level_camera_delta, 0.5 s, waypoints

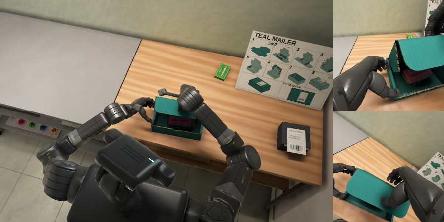R 27 994 585, -17 98 -1, 21 4 98, 54, tips 14 12 124, 21 80 125, 4 81 126, -12 81 122, -28 83 109. L -105 1104 596, 58 81 -10, -14 -3 -99, 74, tips 20 -2 124, 21 -91 125, 4 -90 125, -13 -91 121, -27 -93 108. Base. Camera 1969, -3 88 48, 100 4 0

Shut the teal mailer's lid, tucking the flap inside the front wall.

R493547481520500496487t501502500i500500500m500500500r500499501l500499500 L501510498499500501498t495498501i499501500m500500500r500500500l500500500 B500500500
